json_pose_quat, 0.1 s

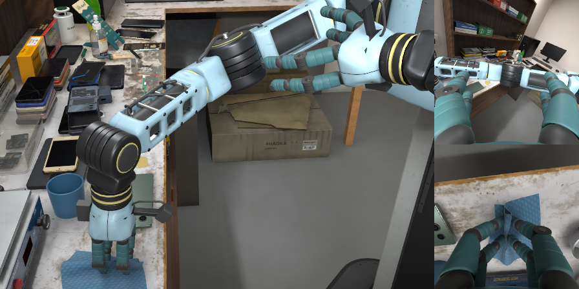R 632 -332 17, 5 -5 -100, 77 63 1, 0, tips 18 -7 131, 19 8 132, -19 7 133, -19 -8 133. L 386 -162 356, -15 -97 -19, -95 8 32, 112, tips 19 66 131, 19 -66 131, -19 -66 131, -19 66 131. Camera 956 151 599, -65 -54 -53, -64 77 0
{"right": {"position": [0.632, -0.332, 0.017], "rotation": [0.032, 0.428, 0.903, -0.012], "gripper": 0.000, "thumb": [0.018, -0.007, 0.131], "index": [0.019, 0.008, 0.132], "middle": [-0.019, 0.007, 0.133], "ring": [-0.019, -0.008, 0.133]}, "left": {"position": [0.386, -0.162, 0.356], "rotation": [0.545, 0.590, -0.495, 0.331], "gripper": 0.112, "thumb": [0.019, 0.066, 0.131], "index": [0.019, -0.066, 0.131], "middle": [-0.019, -0.066, 0.131], "ring": [-0.019, 0.066, 0.131]}}

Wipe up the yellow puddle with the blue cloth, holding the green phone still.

{"right": {"position": [0.632, -0.333, 0.014], "rotation": [0.032, 0.429, 0.903, -0.014], "thumb": [0.018, 0.019, 0.115], "index": [0.019, -0.030, 0.104], "middle": [-0.019, -0.034, 0.102], "ring": [-0.019, 0.033, 0.102]}}
